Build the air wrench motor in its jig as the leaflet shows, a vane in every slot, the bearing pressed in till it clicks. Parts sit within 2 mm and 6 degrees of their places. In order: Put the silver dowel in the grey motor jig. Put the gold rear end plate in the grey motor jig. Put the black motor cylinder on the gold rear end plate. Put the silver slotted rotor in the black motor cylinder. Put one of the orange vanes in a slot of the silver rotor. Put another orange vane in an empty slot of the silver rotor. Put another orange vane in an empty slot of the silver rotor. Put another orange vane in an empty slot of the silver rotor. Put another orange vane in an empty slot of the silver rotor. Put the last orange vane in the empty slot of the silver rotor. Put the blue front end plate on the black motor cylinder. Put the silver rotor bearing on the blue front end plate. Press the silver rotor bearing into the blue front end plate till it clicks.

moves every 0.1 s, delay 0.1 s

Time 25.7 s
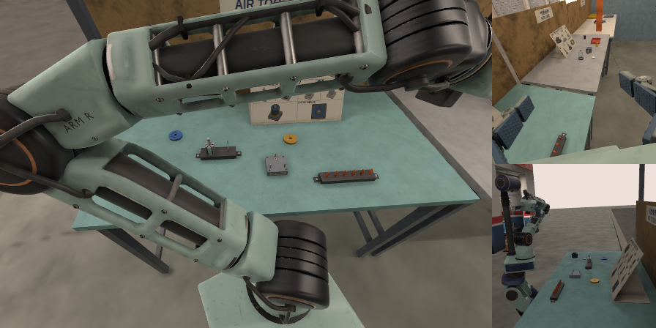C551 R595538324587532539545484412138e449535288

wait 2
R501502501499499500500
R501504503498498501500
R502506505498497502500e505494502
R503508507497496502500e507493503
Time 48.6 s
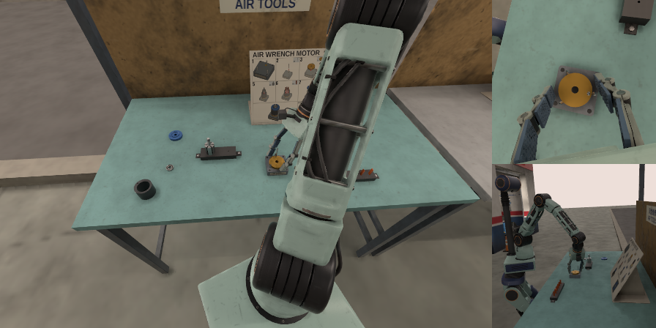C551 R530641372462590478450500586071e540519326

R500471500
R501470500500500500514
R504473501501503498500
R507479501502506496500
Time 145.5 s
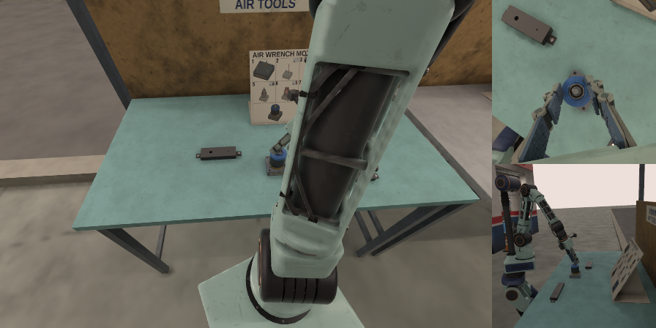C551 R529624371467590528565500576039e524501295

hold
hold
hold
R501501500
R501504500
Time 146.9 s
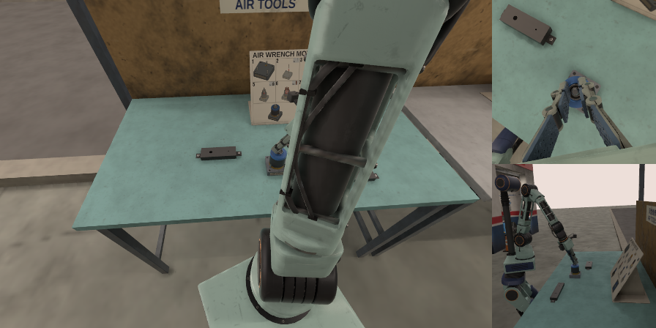C551 R529626372467590528565500576017e524502297

hold
hold
R500500501
hold
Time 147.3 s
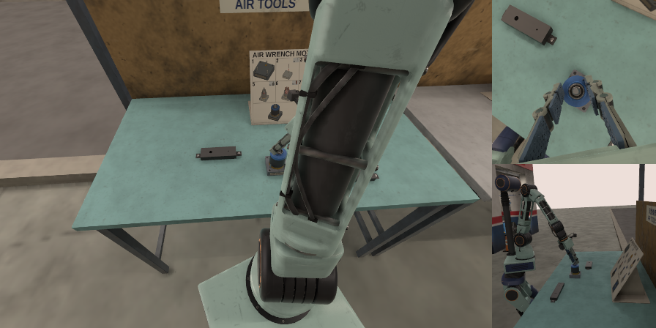C551 R529625371467590528565500576039e524501295

hold
R500503500
R501506499500500500484
R501505499
hold
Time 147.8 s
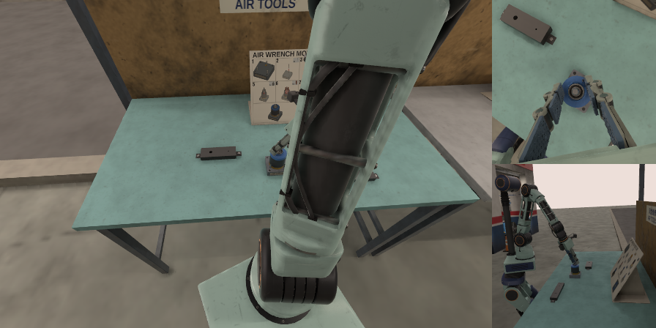C551 R529626371467590528565500576038e524502297

hold
hold
hold
R499498500500500500494
R499497500
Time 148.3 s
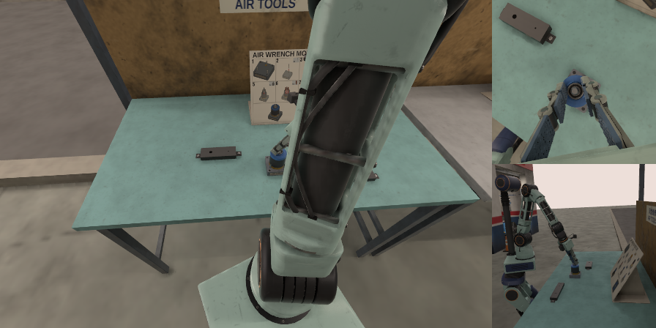C551 R529626371467590528565500576027e524502297

R500497500
hold
hold
hold
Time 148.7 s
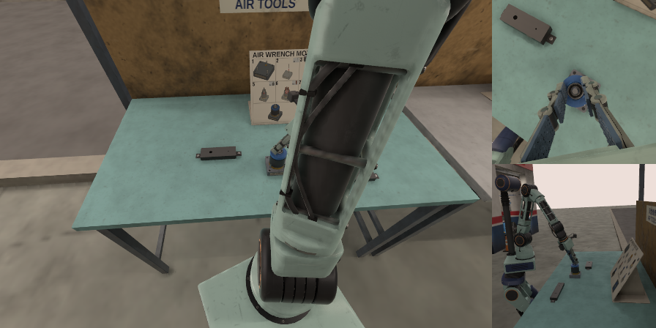C551 R529626371467590528565500576027e524501296

R500502500
R500504500
hold
R500500499500500500516
hold
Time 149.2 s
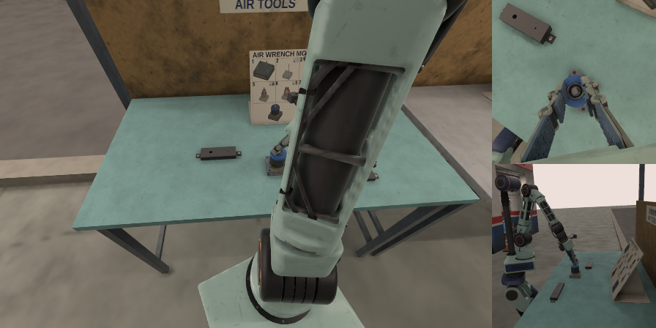C551 R529626371467590528565500576027e524502297

hold
hold
hold
hold
R500489500
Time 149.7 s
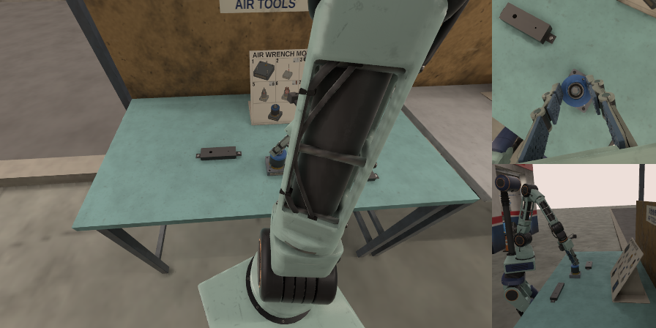C551 R529626371467590528565500576043e524502297

R500476500500500500540
R503466498500500500540
R505461496500500500540
R509459493500500500538
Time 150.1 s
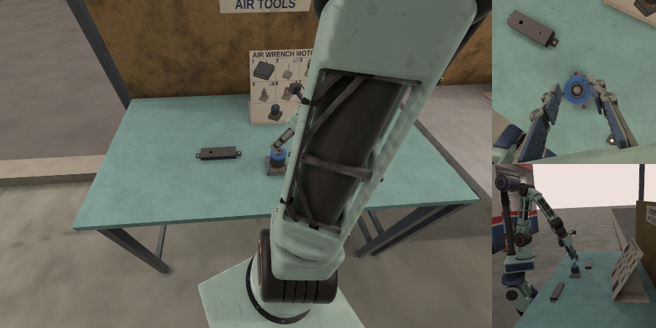C551 R530617371467590528565500576052e523500289

R511458491
R510465491
R507475494
R504487497
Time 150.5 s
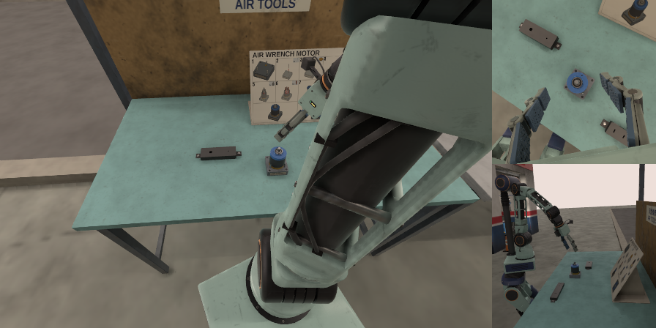C551 R534600367467590528565500576090e524498276

hold
hold
hold
hold
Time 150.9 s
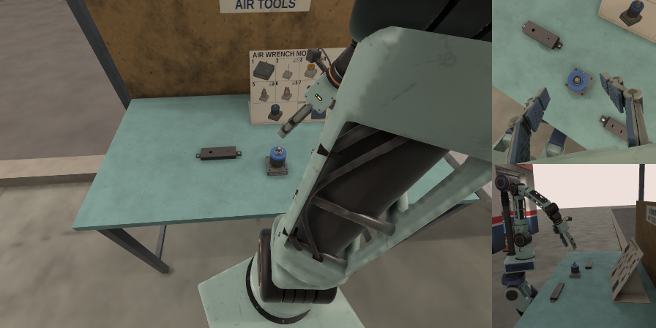C551 R535597366467590528565500576090e524498275

hold
hold
hold
hold
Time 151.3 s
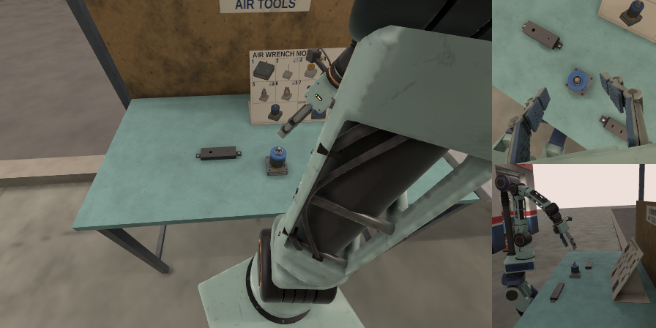C551 R535597366467590528565500576090e524498275

hold
hold
hold
hold
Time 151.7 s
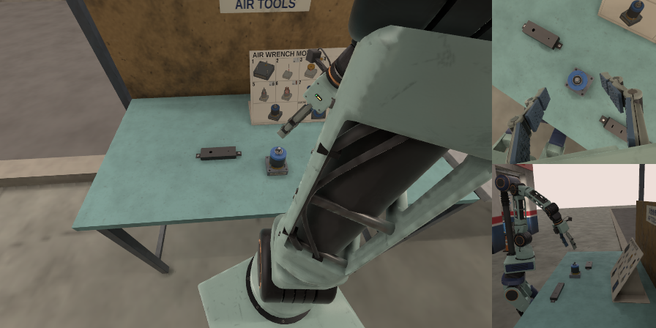C551 R535597366467590528565500576090e524498275

done
